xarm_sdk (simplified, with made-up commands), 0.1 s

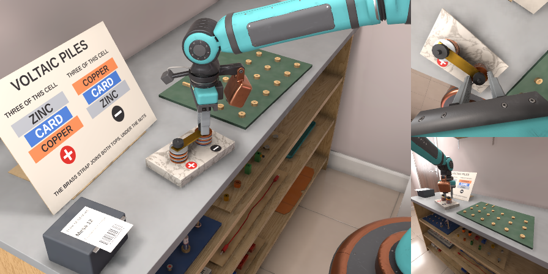R 565 371 79, 0 0 -100, 86 -51 0, 36. Camera -182 1039 775, 60 -54 -59, -67 -75 1
arm.set_servo_cartesian([565.2, 371.0, 78.8, -180.0, 0.0, 59.2])
arm.set_gripper_position(278)

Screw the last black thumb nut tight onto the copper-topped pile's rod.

arm.set_servo_cartesian([564.9, 371.3, 83.4, -179.9, 0.0, 59.2])
